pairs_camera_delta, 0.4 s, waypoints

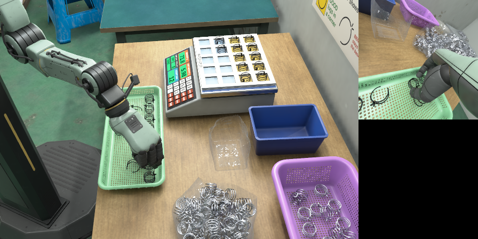R -88 108 1004, 3 70 71, 72 48 -51, 20, tips 19 29 148, 20 84 150, 8 52 90, -13 49 79. Base. Camera 822, -4 -70 -71

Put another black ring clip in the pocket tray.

position x=+1 y=+10 z=+9 rotation rx=+0.0 ry=+0.0 rz=-0.1 grip=-7 thumb thumb_x=+0 thumb_y=+4 thumb_z=+0 index index_x=+0 index_y=-6 index_z=+0 middle middle_x=+0 middle_y=+0 middle_z=+0 ring ring_x=+0 ring_y=+0 ring_z=+0 | base forward=+0 left=+0 turn_left=+0.0
